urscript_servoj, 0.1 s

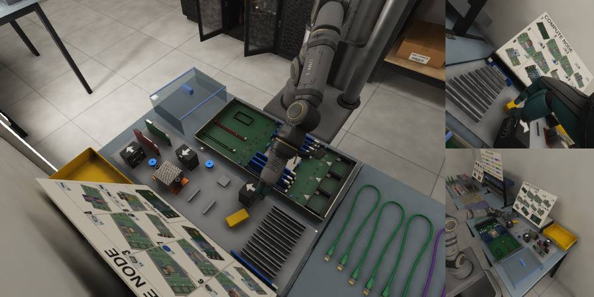R joints -43 10 -23 107 -48 19 62, 556 151 80, 28 -1 -96, 96 0 28, 3, tips 13 28 105, 13 50 106, 6 37 63. Torso joints 367. Base. Camera 823 269 684, -42 -40 -81, -63 77 -5
servoj([-0.7591, 0.1735, -0.4058, 1.8692, -0.8424, 0.3347, 1.0853])
rq_move(245)
set_thumb([0.013, 0.028, 0.105])
set_index([0.013, 0.050, 0.106])
set_middle([0.006, 0.037, 0.063])
set_torso([0.367])
set_base([0.000, 0.000, 0.0000])

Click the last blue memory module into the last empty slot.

servoj([-0.7929, 0.4352, -0.4805, 1.6281, -0.8504, 0.2541, 1.1906])
rq_move(246)
set_thumb([0.013, 0.028, 0.104])
set_index([0.013, 0.051, 0.106])
set_middle([0.006, 0.037, 0.062])
